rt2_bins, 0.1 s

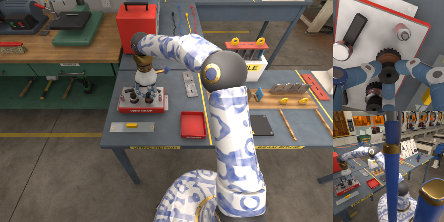R 506 332 956, 0 0 -100, -100 2 0, 20, tips 0 -18 146, 16 8 146, -16 9 145. Base. Camera 13 163 1521, 58 10 -81, 17 -99 0

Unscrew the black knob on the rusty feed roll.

0 128 128 128 128 128 170 244 128 128 128 128 128 128 128 128 128 128 128 128
